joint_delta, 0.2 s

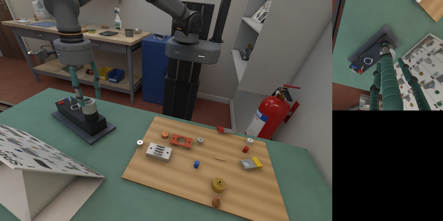R joints -7 44 54 63 -20 73 138, 598 -269 176, 1 -1 -100, 27 96 0, 64. Torso joints 887. Base. Camera 1008 124 507, -78 -16 -60, -26 96 8

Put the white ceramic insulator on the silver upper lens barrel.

R482506456531495521479492 B500500500
